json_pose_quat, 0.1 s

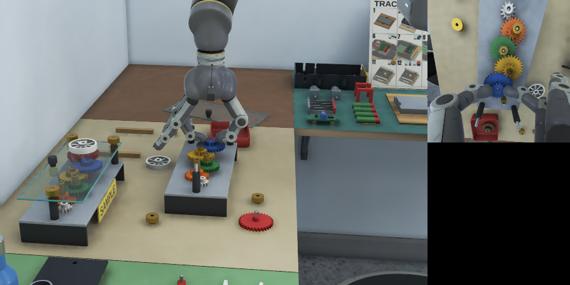R 566 167 85, 0 0 -100, 100 9 0, 19, tips 0 -23 158, 30 111 168, 0 19 161, -30 104 172. Base. Camera 400 1452 603, 11 -92 -37, -99 -13 1
{"arm": {"position": [0.566, 0.167, 0.085], "rotation": [0.002, 0.676, 0.737, 0.000], "gripper": 0.019, "thumb": [0.000, -0.023, 0.158], "index": [0.030, 0.111, 0.168], "middle": [0.000, 0.019, 0.161], "ring": [-0.030, 0.104, 0.172]}, "base": [0.000, 0.000, 0.000]}

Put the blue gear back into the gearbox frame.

{"arm": {"position": [0.566, 0.167, 0.086], "gripper": 0.018, "thumb": [0.000, -0.024, 0.158], "index": [0.030, 0.112, 0.168], "ring": [-0.030, 0.104, 0.171]}}
